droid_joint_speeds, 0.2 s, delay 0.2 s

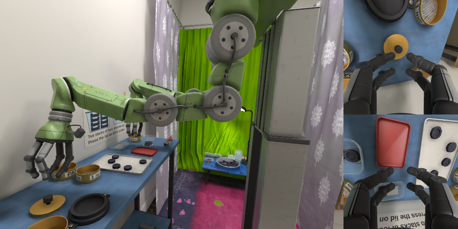R joints -11 -9 86 28 58 -131 -36, 520 -62 103, -2 18 -98, -13 97 18, 25, tips 19 -20 146, 18 20 147, -18 20 146, -18 -20 146. L joints 11 4 66 36 26 -128 -59, 554 377 93, -1 33 -94, -3 94 33, 21, tips 18 19 146, 18 -19 146, -18 -19 146, -18 19 146. Torso joints 689. Base. Camera 99 698 338, 27 -95 -15, -96 -28 3

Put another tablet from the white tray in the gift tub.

[-0.51, 0.81, -0.63, -0.34, -0.38, 0.19, 0.14, 0.80, 0.000, 0.000, 0.000, 0.000, 0.000, 0.000, 0.000, 0.000, 0.000, 0.000, 0.000, 0.000, 0.00, 0.00, 0.00, 0.00, 0.00, 0.00, 0.00, 0.83, 0.000, 0.000, 0.000, 0.000, 0.000, 0.000, 0.000, 0.000, 0.000, 0.000, 0.000, 0.000, 0.000, 0.000, 0.000, 0.00]
